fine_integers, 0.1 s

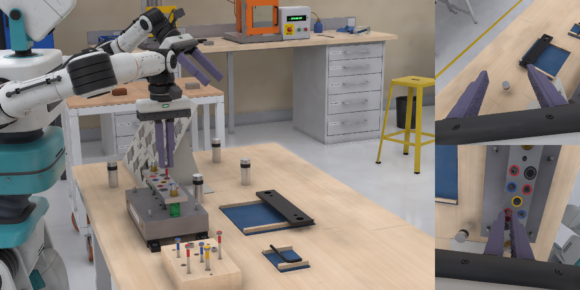R 432 -101 159, 0 0 -100, -95 -30 0, 10. L 555 192 322, 67 -37 -64, -48 -88 0, 72. Base. Camera 557 -1681 636, 0 96 -27, 100 -1 -3
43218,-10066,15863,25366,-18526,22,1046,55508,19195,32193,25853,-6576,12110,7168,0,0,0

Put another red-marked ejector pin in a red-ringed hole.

43210,-10087,13940,25373,-18538,23,22,55509,19188,32191,25837,-6584,12116,7168,0,8,1
